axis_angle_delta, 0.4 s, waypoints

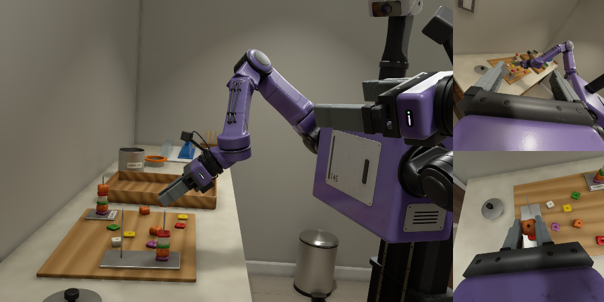R 558 -109 179, 74 -14 -66, -18 -98 0, 28. L 401 359 459, 34 -94 -9, -88 -35 33, 94. Base. Camera 711 815 481, -30 -94 -19, -95 29 8

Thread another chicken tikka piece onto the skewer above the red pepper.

right position: 0.0 0.0 -2.0; gripper: 2.5
left position: 0.0 0.0 0.0
base: 0.0 0.0 0.0
